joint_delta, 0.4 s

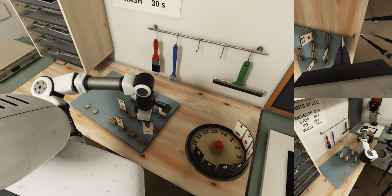R joints -56 109 66 133 60 94 1, 537 -88 194, 0 0 -100, -99 -14 -1, 2. Torso joints 646. Base. Camera 119 -261 844, 63 25 -74, 31 -95 -5

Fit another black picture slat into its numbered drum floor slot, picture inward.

R612523511450491504081498 B500500500
